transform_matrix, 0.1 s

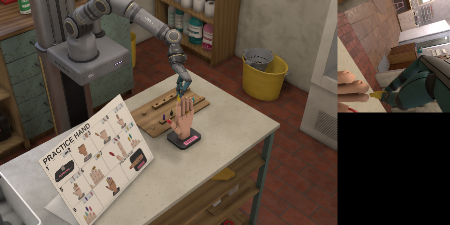R 664 49 251, 10 -45 -89, 99 -6 14, 0, tips 13 31 105, 14 44 106, 5 37 57. Base. Camera 1618 -879 1251, -57 52 -63, 67 74 0
matrix: 0.120 0.988 0.098 0.664 0.892 -0.064 -0.447 0.049 -0.435 0.141 -0.889 0.251; gripper: 0.000; thumb: 0.013 0.031 0.105; index: 0.014 0.044 0.106; middle: 0.005 0.037 0.057
base: 0.000 0.000 0.000

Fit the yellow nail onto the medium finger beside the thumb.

matrix: 0.089 0.987 0.133 0.665 0.900 -0.022 -0.436 0.049 -0.428 0.159 -0.890 0.247; thumb: 0.014 0.038 0.103; index: 0.015 0.038 0.104
